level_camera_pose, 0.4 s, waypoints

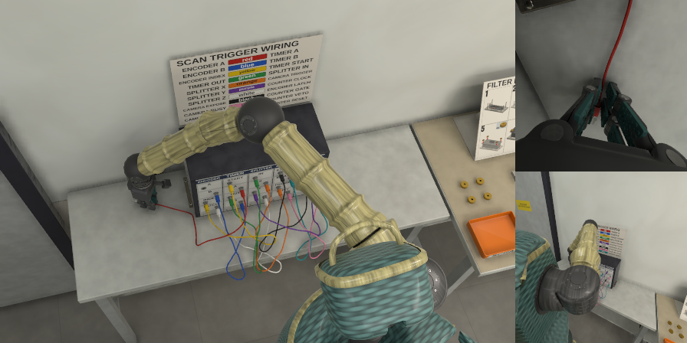R -307 1704 840, -1 100 0, -23 0 -97, 11. Base. Camera 1729, 3 87 49, 100 -3 0
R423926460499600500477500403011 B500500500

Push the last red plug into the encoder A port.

R430888455499600500469500405000
